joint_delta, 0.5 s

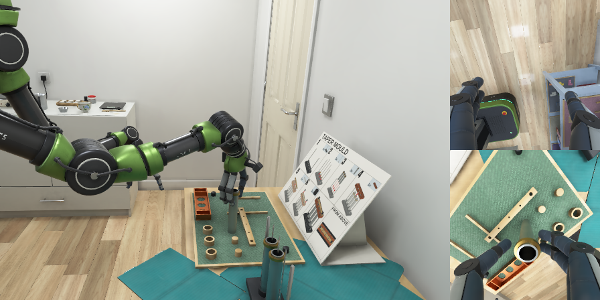R joints -22 49 55 17 -68 153, 733 78 950, 0 -1 -100, -67 -74 0, 44, tips 0 -31 145, 12 30 146, -12 30 147. L joints 54 16 77 38 -79 107, 441 594 749, 1 0 -100, 96 -28 1, 126, tips 0 75 145, 12 -74 147, -12 -74 147. Torso joints 600. Base. Camera 532 -807 1407, 17 93 -33, 98 -17 5

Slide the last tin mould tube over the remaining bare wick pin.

R500500497500502500478t500509500i500492500m500492500 B500500500
